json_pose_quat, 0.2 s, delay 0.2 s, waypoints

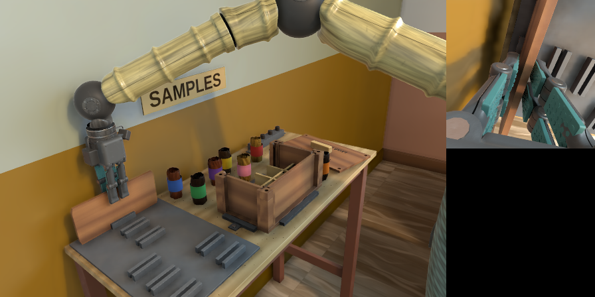R 840 206 89, 1 0 -100, -100 -4 -1, 16. Camera 125 539 507, 65 -65 -40, -73 -68 -6
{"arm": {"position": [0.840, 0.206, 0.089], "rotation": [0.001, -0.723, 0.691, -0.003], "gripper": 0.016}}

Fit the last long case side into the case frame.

{"arm": {"rotation": [0.003, -0.722, 0.691, 0.001], "gripper": 0.007}}
